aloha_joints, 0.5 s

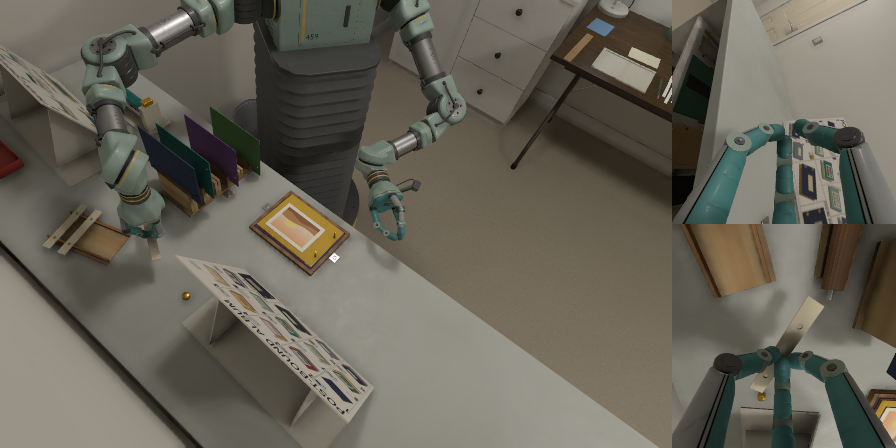R joints 78 66 -83 73 -127 103 58, 486 -545 84, -3 -2 -100, -10 99 -1, 2, tips 0 -14 146, 4 10 145, -3 -1 141. L joints 55 19 -91 93 122 87 82, 650 28 96, 99 -8 -8, 9 13 99, 8, tips 0 21 147, 7 -3 146, -7 -3 146. Torso joints 364. Base. Camera 1109 -410 968, -50 28 -82, 32 94 12
[0.953, 0.331, -1.589, 1.627, 2.123, 1.511, 1.424, 0.06, 0.000, 0.021, 0.147, 0.007, -0.003, 0.146, -0.007, -0.003, 0.146, 1.353, 1.161, -1.451, 1.274, -2.211, 1.803, 1.016, 0.01, 0.000, -0.014, 0.146, 0.004, 0.010, 0.145, -0.003, -0.001, 0.141, 0.364, 0.000, 0.000, 0.000]

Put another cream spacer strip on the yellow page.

[0.953, 0.331, -1.589, 1.628, 2.123, 1.512, 1.423, 0.05, 0.000, 0.021, 0.146, 0.005, -0.003, 0.146, -0.006, -0.004, 0.145, 1.420, 1.054, -1.503, 1.384, -2.227, 1.850, 0.767, 0.00, 0.000, -0.004, 0.141, -0.005, -0.003, 0.138, 0.000, 0.000, 0.139, 0.364, 0.000, 0.000, 0.000]
